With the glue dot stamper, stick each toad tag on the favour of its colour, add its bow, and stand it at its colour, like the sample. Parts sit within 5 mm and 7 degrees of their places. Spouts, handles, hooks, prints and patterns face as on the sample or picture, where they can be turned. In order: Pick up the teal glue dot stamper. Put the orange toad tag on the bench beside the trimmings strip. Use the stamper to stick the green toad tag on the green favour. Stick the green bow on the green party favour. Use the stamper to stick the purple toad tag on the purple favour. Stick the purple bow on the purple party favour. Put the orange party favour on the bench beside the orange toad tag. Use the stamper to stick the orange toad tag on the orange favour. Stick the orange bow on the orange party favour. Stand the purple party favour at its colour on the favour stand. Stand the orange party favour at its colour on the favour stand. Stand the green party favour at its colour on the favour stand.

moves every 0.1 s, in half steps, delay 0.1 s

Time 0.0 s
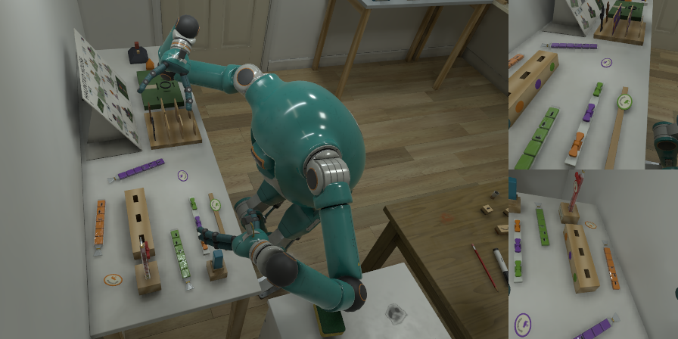C547 R455679484483552416409459493126t500425646i512574647m488574647e444711568 L508707395448541575583503556126t500575645i512426647m488426647e592734364

hold
R500494500e506484520 L500494500
R501478502e519456548 L501478502e485494506
R504460502498500501500e526430562 L501460502498500501500e477484509
R504448502e529416560 L501448502e477470506
R501446502e530414550 L500444500e481462504
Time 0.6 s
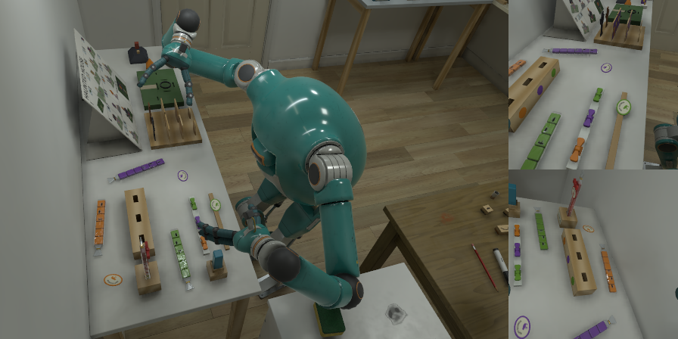C547 R456672484482552416409458494126t500425646i512574647m488574647e448702576 L508701396448541574583504556126t500575645i512426647m488426647e589732365

R500450500500500500500e528422541 L500448500500500500500e486460505
R499458498e527432535 L499458498e491464508
R497474499e527446532 L499476498e497472514
R496494498501500497500e524466527 L497494499502500499500e500486514
Re513484515 L498504501
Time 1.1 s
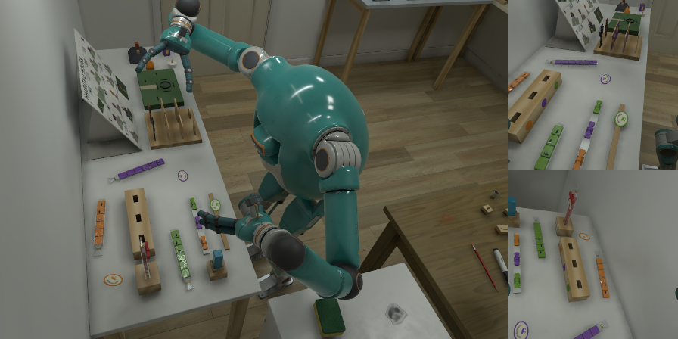C547 R456661484482552416409458494126t500425646i512574647m488574647e455682587 L508690395448541574583504556126t500575645i512426647m488426647e586723367

hold
R500498500
hold
L501500497499500498500t500497500i500504500m500504500
L500510490496504498500t500488500i500512500m500512500
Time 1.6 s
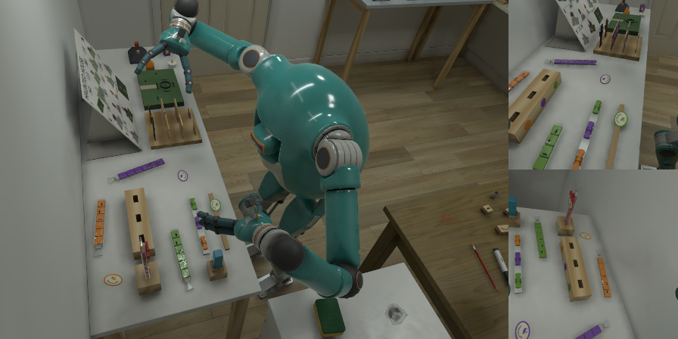C547 R455662484483552416409459494126t500425646i512574647m488574647e457680589 L508691395448541575583503556126t500575645i512426647m488426647e586723368

L501524480492506496500t500488500i500512500m500512500
L501544466487510492500t500490500i500511500m500511500e508480490
L501562453482514488500t500493500i500511500m500511500e516466484
L501574446478518486500t500494500i500511500m500511500e515456480
L500576444476518487500t500494500i500511500m500511500e508454480
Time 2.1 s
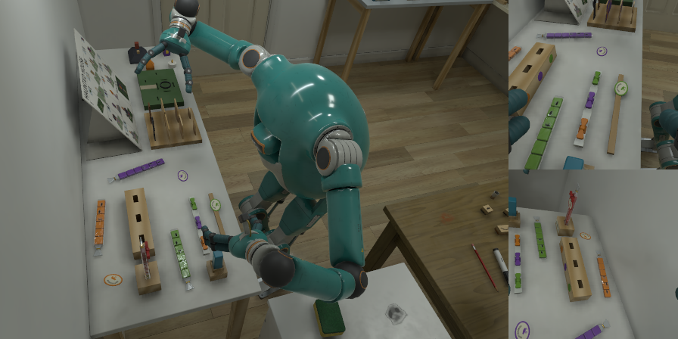C547 R455662484483552416409459494126t500425646i512574647m488574647e457680589 L508702387458553574588503548099t500560646i512444647m488444647e588719366

L501574446478518486500t500494500i500511500m500511500e496462483
L501568448478516486500t500493500i500511500m500511500e494460485
L502554460483512490500t500492500i500511500m500511500e495466486
L501534473488508494500t500491500i500511500m500511500
L501518487493504497500t500491500i500505500m500505500
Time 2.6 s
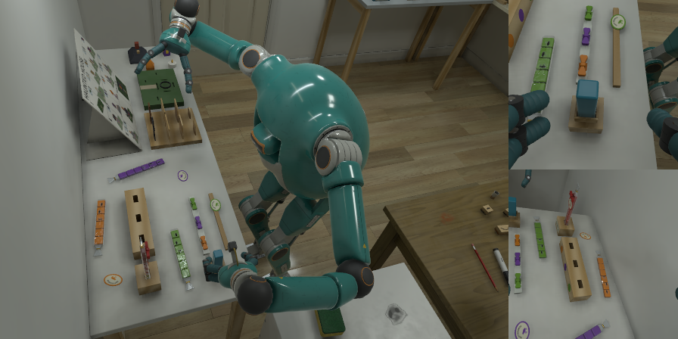C547 R455662484483552416409459494126t500425646i512574647m488574647e457680589 L509720374475569568594500534073t500550646i512460647m488460647e588708361

Lt500491500i500505500m500505500
Lt500492500
Lt500499499
Lt500490498i500510498m500510498
L498500501t500495500i500504500m500504500
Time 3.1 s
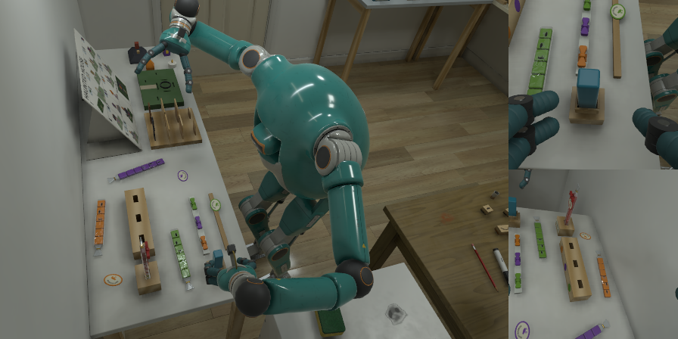C547 R455662484483552416409459494126t500425646i512574647m488574647e457680589 L509722373476571567594500533057t500540646i512466647m488466647e587708361

L496508508t500495500i500503500m500503500
L490520517500502500500
L484530526t500494499i500505499m500505499
L481534533500504500500t500498500i500499500m500499500
L484532530t500496500i500502500m500502500
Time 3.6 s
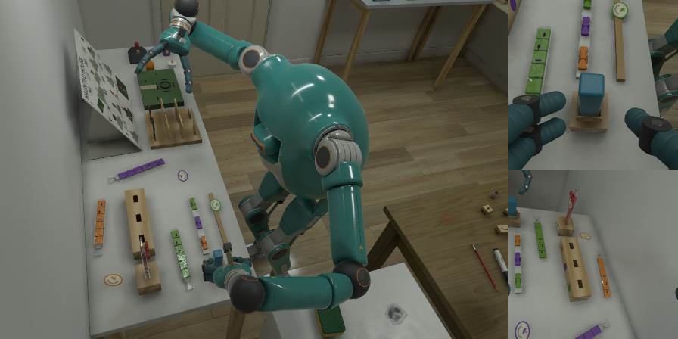C547 R455662484483552416409459494126t500425646i512574647m488574647e457680589 L506726377477571567595500532043t500532645i512472646m488472646e586710362

L490526524t500500501i500498501m500498501
L494522519
L495518518
L496516515i500499500m500499500
L496512512
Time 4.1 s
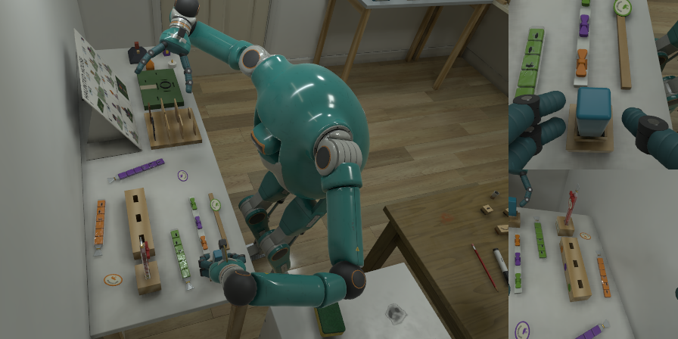C547 R455662484483552416409459494126t500425646i512574647m488574647e457680589 L504733383478571567595500531043t500531646i512471647m488471647e585715364

L497508507
hold
L500500500
hold
Lt500496500i500504500m500504500
Lt500494500i500506500m500506500
hold
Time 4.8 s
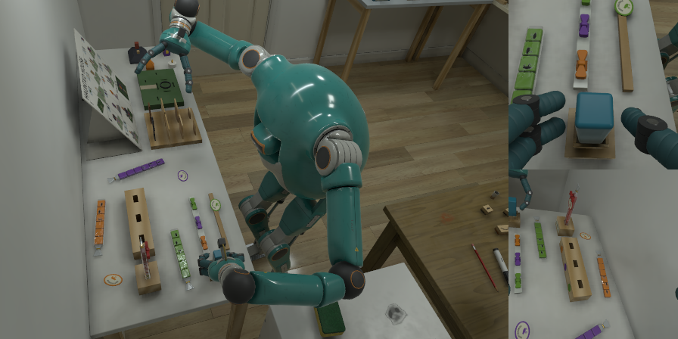C547 R455662484483552416409459494126t500425646i512574647m488574647e457680589 L503734384478571567595500531041t500530646i512471647m488471647e585716364

Lt500494500i500506500m500506500
Lt500494500i500506500m500506500
Lt500494500i500506500m500506500
Lt500494500i500506500m500506500
Lt500494500i500506500m500506500
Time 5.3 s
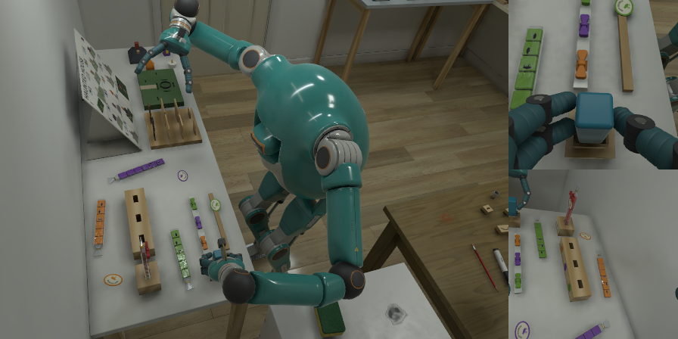C547 R455662484483552416409459494126t500425646i512574647m488574647e457680589 L503734384478571567595500531023t500521646i512480647m488480647e585716364

Lt500498499i500501499m500501499
Lt500489496i500508497m500508497
Lt500478490i500516493m500516493
Lt500470484i500523490m500523490
Lt500472485i500523490m500523490
Li500524490m500524490
hold
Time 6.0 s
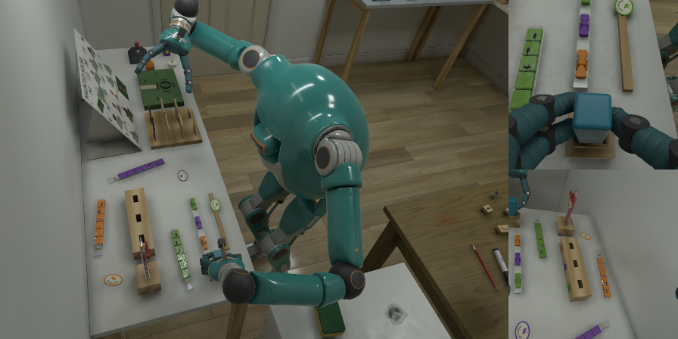C547 R455662484483552416409459494126t500425646i512574647m488574647e457680589 L504734384478571567595500531018t500517645i512482646m488482646e585716364

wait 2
R496496498498500504500
R493486493495498511500
R488474489491498516500e498496497
R483462485487496524500e499494498
R477452482484496533500e497496495
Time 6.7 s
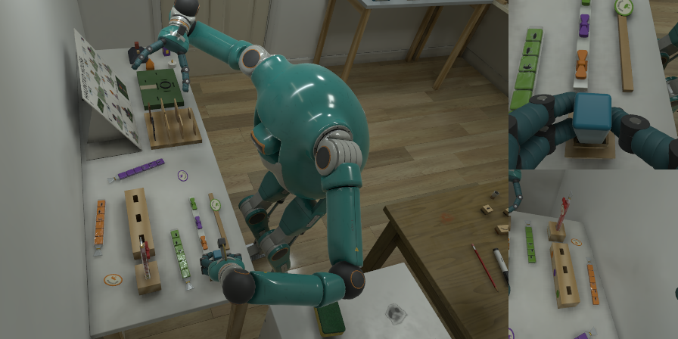C547 R453658482479546414413451495126t500425646i512574647m488574647e456680588 L503734384478571567595500531017t500517645i512482646m488482646e585716364

R474440479480496541500e497496495
R472424478475496549500e497494495
R475412481475496559500e495494493
R477400484473498567500e494494492
R483390490474500574500e494492492
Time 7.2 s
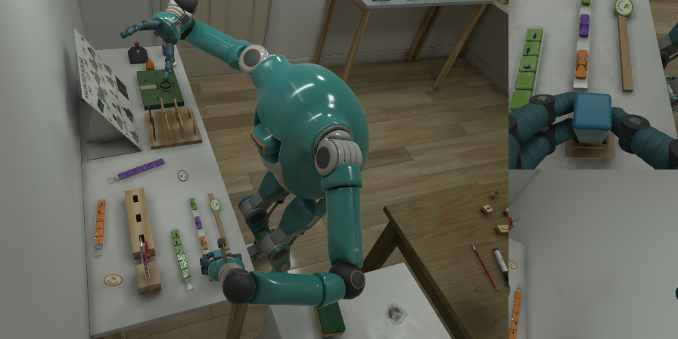C547 R446637477468516407444417505126t500425646i512574647m488574647e455678587 L503734384478571567595500531017t500517645i512482646m488482646e585716364

R494380495472502583500e494488487
R507372503472506593500e493488486
R521372510472510600500e492492488
R540372519472514607500e495486489
R560376527472518614500e494486487
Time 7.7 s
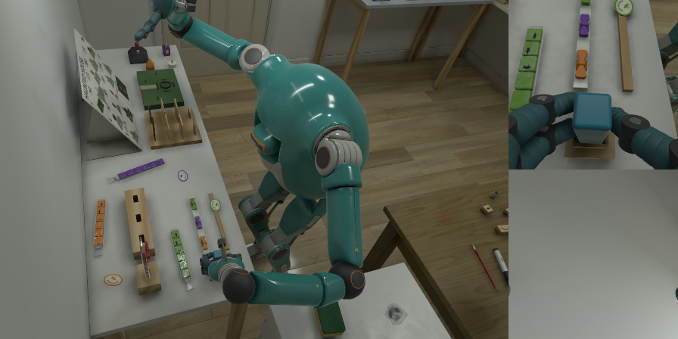C547 R448603477472465410524407528126t500425646i512574647m488574647e454675583 L503734384478571567595500531017t500517645i512482646m488482646e585716364

R580388532471524620500e494482485
R597402535469528624500
R614424535468532629500
R624450536466536633500
R628478531464538634500
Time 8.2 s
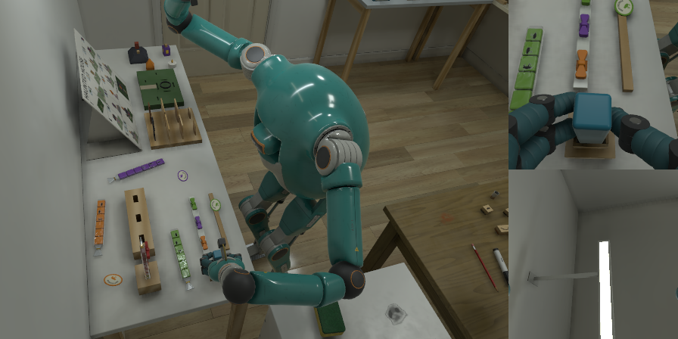C547 R474576486515433427597495524126t500425646i512574647m488574647e453669581 L504734384478571567595500531017t500517645i512482646m488482646e585716364

R625506523464538634500
R611532513463538633500
R592554502465536632500
R569572491468536629500
R543580485471534627500e506470498
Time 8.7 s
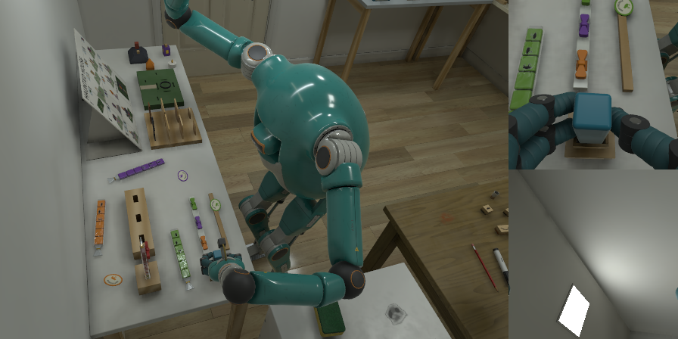C547 R505583490562461431534592479126t500425646i512574647m488574647e452662577 L503734384478571567595500531017t500517645i512482646m488482646e585716364

R518584480475530622500e506472498
R492582478479528617500e507472495
R468578478485526612500e506476498
R451566483491524606500
R438556487495522598500
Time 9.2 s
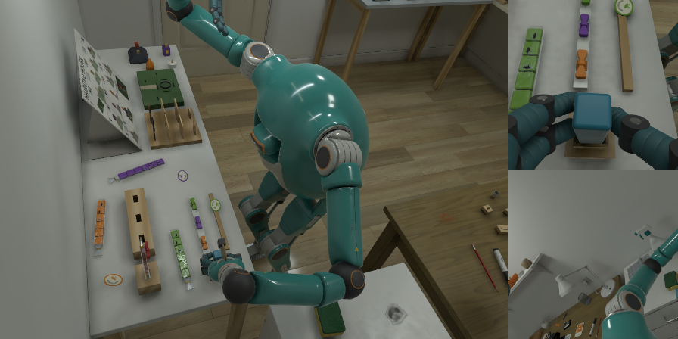C547 R504606484553515417430563467126t500425646i512574647m488574647e454655576 L503734384478571567595500531017t500517645i512482646m488482646e585716364

R431544495501520589500
R425534501504520580500e505482497
R427524507507518570500e505484497
R432516511509518562500e505484497
R438508516510516554500e506484498
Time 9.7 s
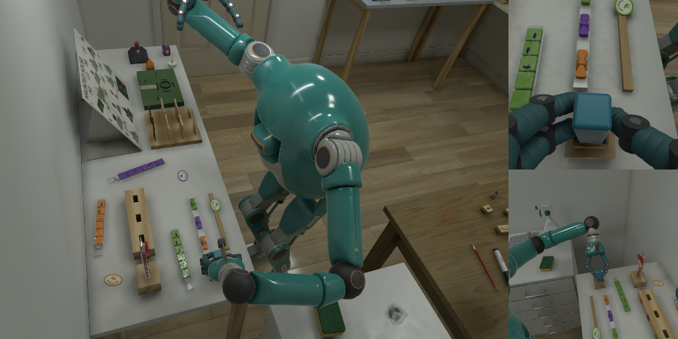C547 R484616484513544411402496483126t500425646i512574647m488574647e455650576 L503734384478571567595500531017t500517645i512482646m488482646e585716364

R446504518510514546500e503488498
R454502515511512536500
R463500513508510526500
R474500511506508520500
R484498509504506512500
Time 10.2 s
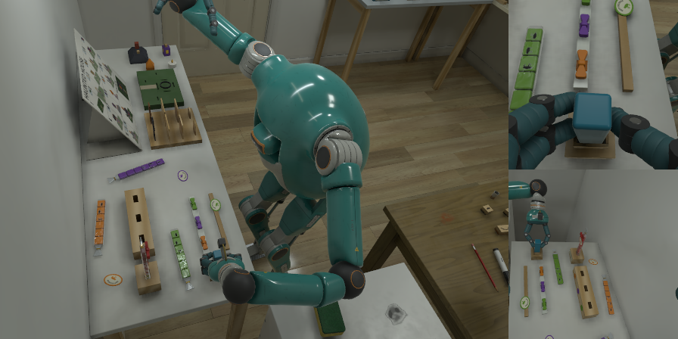C547 R471617488486552416407463492126t500425646i512574647m488574647e456647576 L503734384478571567595500531017t500517645i512482646m488482646e585716364

hold
R498500501501500502500
hold
hold
L500486500
